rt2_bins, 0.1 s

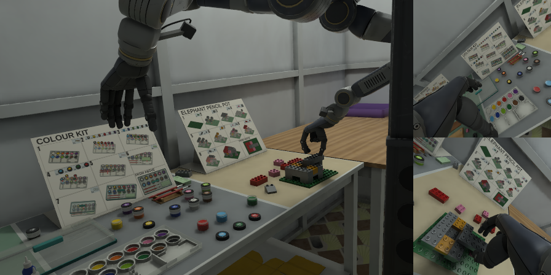R 187 -308 94, 4 -1 -100, 95 -32 4, 39, tips 15 19 124, 24 74 125, 6 74 125, -10 41 66, -22 40 59. L 362 400 330, 0 0 -100, -95 30 0, 96, tips 15 12 123, 21 -106 124, 4 -106 125, -13 -107 122, -28 -104 102. Base. Camera -95 856 422, 53 -82 -21, -85 -52 -9

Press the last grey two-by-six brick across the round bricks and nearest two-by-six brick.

0 128 128 128 128 128 128 172 128 128 128 128 128 128 128 128 128 128 128 128 128 128 128 128 128 128 128 128 128 0 128 128 128 128 128 128 128 128 128 128 128 128 128 128 128 128 128 128
